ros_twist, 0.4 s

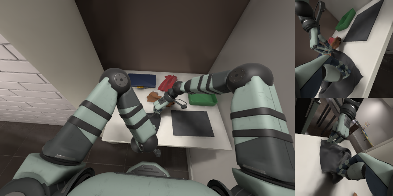R 458 -36 64, -2 4 -100, -41 91 5, 0, tips 12 37 104, 21 38 104, 5 41 105, -9 36 47. L 331 1 35, 4 -1 -100, -95 32 -4, 0, tips 13 -40 103, 20 -42 105, 5 -40 104, -8 -34 53. Base. Head 5 54. Camera 128 5 672, 58 5 -81, 8 -100 0

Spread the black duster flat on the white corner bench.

right_twist: {linear: {x: 0.000, y: 0.000, z: 0.000}, angular: {x: 0.00, y: 0.00, z: 0.00}}
right_gripper: {position: 0.000}
right_thumb: {thumb_x: 0.000, thumb_y: 0.000, thumb_z: 0.000}
right_index: {index_x: 0.000, index_y: 0.000, index_z: 0.000}
right_middle: {middle_x: 0.000, middle_y: 0.000, middle_z: 0.000}
right_ring: {ring_x: 0.000, ring_y: 0.000, ring_z: 0.000}
left_twist: {linear: {x: 0.004, y: -0.003, z: -0.001}, angular: {x: 0.00, y: 0.00, z: 0.02}}
left_gripper: {position: 0.006}
left_thumb: {thumb_x: 0.000, thumb_y: 0.039, thumb_z: 0.008}
left_index: {index_x: 0.009, index_y: -0.031, index_z: 0.009}
left_middle: {middle_x: 0.001, middle_y: -0.035, middle_z: 0.009}
left_ring: {ring_x: 0.000, ring_y: 0.000, ring_z: 0.004}
cmd_vel: {linear: {x: 0.000, y: 0.000}, angular: {z: 0.000}}
head: {pan: 0.00, tilt: 0.00}
